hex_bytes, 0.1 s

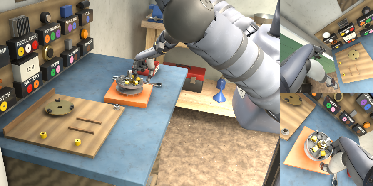R 39 487 1068, -1 100 -1, -93 0 36, 18, tips 15 23 125, 15 69 125, 6 43 74, -10 40 66, -21 39 60. L -118 126 788, 0 100 0, 100 0 -8, 96, tips 15 12 123, 21 -106 124, 4 -106 125, -13 -107 122, -28 -104 102. Base. Camera 570, 3 46 89, 100 -6 0

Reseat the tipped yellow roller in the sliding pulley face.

7F57FF7F0800800800E348008268008037DE7FE800800800800800800800800800800800800800800800000800800800800800800800800800800800800800800800800800800
